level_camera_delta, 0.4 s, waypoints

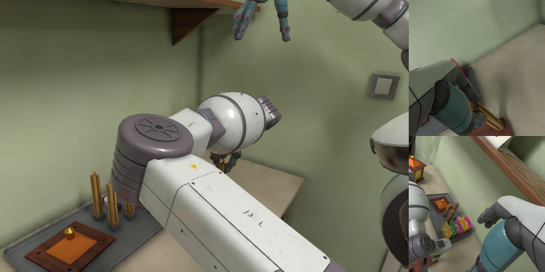R 175 14 875, 0 100 0, -100 0 -5, 119, tips 21 -14 152, 30 130 154, 6 130 155. L 83 440 838, -3 100 3, 86 3 -52, 5, tips 23 -41 153, 24 -76 154, 9 -56 79. Base. Camera 1411, 2 37 93, 100 -4 0

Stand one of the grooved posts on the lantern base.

R500500500t500500500i500500500 L501506500500500501495t502489497i501510497m500500500 B500500500
